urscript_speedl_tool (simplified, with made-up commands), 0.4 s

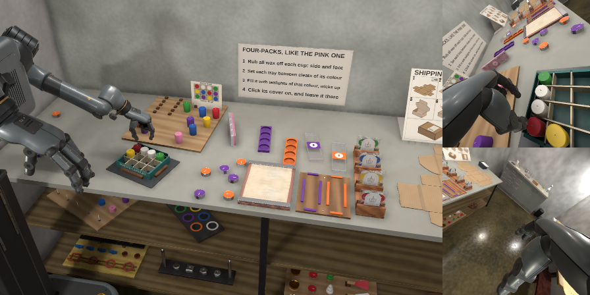R -325 506 634, 0 100 0, 98 0 -19, 96, tips 17 -13 122, 29 106 123, 6 107 125, -18 107 121. L -346 986 1465, -1 100 0, -98 -1 -21, 25, tips 17 -18 124, 26 -75 125, 6 -43 73, -13 -40 65. Base. Camera 1883, -2 58 81, 100 3 0

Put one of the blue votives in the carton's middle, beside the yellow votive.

right: speedl(in_tool([0.000, 0.000, 0.000, 0.00, 0.00, 0.00]), a=5)
right: rq_move(0)
right: set_thumb([0.000, 0.000, 0.000])
right: set_index([0.000, 0.000, 0.000])
right: set_middle([0.000, 0.000, 0.000])
right: set_ring([0.000, 0.000, 0.000])
left: speedl(in_tool([-0.102, -0.223, -0.007, 0.00, 0.00, -0.26]), a=5)
left: rq_move(187)
left: set_thumb([0.000, 0.000, 0.000])
left: set_index([0.000, 0.000, 0.000])
left: set_middle([0.000, 0.000, 0.000])
left: set_ring([0.000, 0.000, 0.000])
set_base([0.000, 0.000, 0.000])
